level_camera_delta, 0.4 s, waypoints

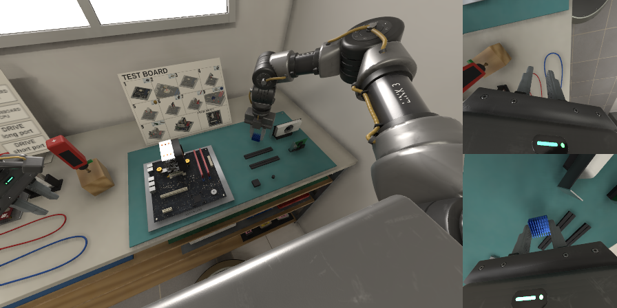R 111 513 524, 0 100 0, 93 0 -37, 35. L -443 383 163, 1 100 0, -2 0 -100, 27. Base. Head -20 51. Camera 571, 0 77 63, 100 0 0

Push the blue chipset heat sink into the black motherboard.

R400479379500462500494 L500500500 B500500500 E501500
